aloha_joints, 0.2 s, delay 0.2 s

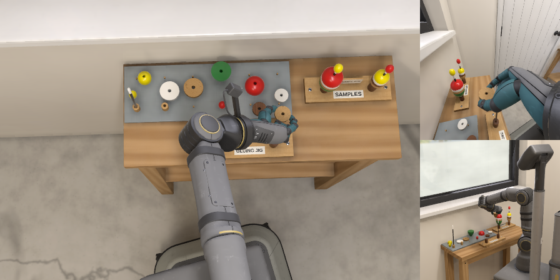R joints -15 -1 -20 114 122 -76 -13, 408 -201 191, 48 -50 -72, -72 -69 0, 17, tips 12 18 104, 13 57 105, 5 37 55. Torso joints 443. Camera 187 6 1318, 18 -5 -98, -27 -96 -1
[-0.266, -0.019, -0.347, 1.986, 2.137, -1.332, -0.235, 0.21, 0.012, 0.018, 0.104, 0.013, 0.057, 0.105, 0.005, 0.037, 0.055, 0.443]

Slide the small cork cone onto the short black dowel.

[-0.283, -0.093, -0.321, 2.032, 2.140, -1.437, -0.194, 0.02, 0.013, 0.025, 0.103, 0.014, 0.051, 0.104, 0.005, 0.038, 0.054, 0.443]
